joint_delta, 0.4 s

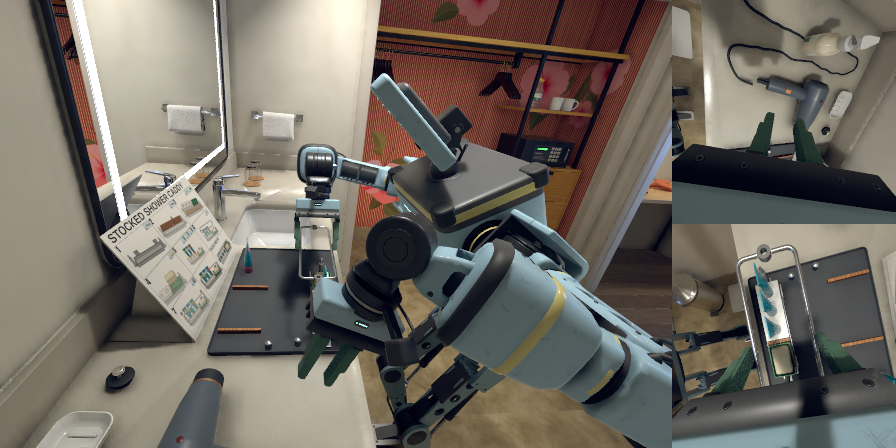R joints 121 29 -78 114 -80 78 -1, 421 -8 177, 1 40 -92, 100 -5 -1, 86. L joints 150 81 -100 119 -90 88 -55, 460 414 220, 41 1 -91, 91 -5 41, 28. Torso joints 404. Base. Camera 509 704 567, -17 -90 -41, -99 15 8

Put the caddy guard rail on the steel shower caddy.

R451446449532402447575488 L500501500501500500500500 B500500500
